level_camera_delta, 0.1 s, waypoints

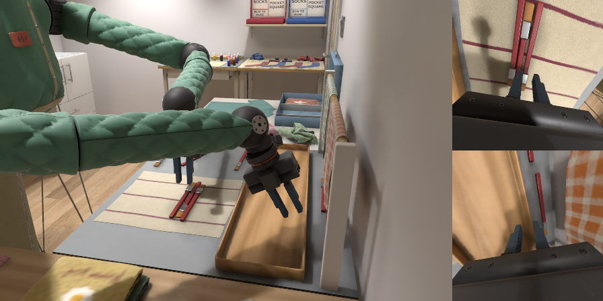R 138 422 690, 47 88 -11, 86 -48 -19, 23. L -119 443 886, 0 100 -1, -97 0 23, 20. Base. Camera 494, 0 38 93, 100 1 0

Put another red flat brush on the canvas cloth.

R524503497499500495500 L500499550500500500503 B500500500
